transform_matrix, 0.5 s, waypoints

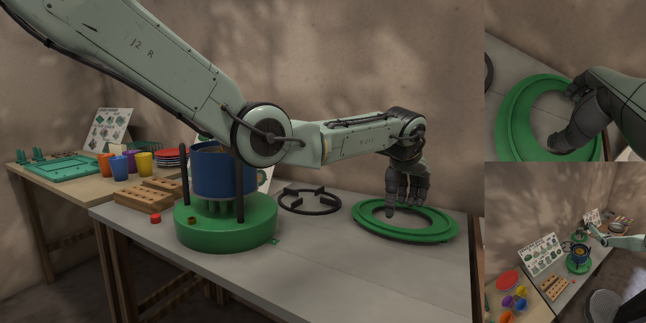R 782 -318 48, 3 4 -100, 98 -18 2, 86, tips 20 4 149, 27 109 150, 5 109 150, -16 109 145. Base. Camera -5 -411 357, 76 60 -25, 61 -79 -3
matrix: 0.178 0.984 0.025 0.782 0.983 -0.179 0.036 -0.318 0.040 0.019 -0.999 0.048; gripper: 0.086; thumb: 0.020 0.004 0.149; index: 0.027 0.109 0.150; middle: 0.005 0.109 0.150; ring: -0.016 0.109 0.145
base: 0.000 0.000 0.000

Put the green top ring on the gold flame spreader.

matrix: 0.169 0.985 0.025 0.785 0.985 -0.170 0.036 -0.315 0.040 0.019 -0.999 0.049
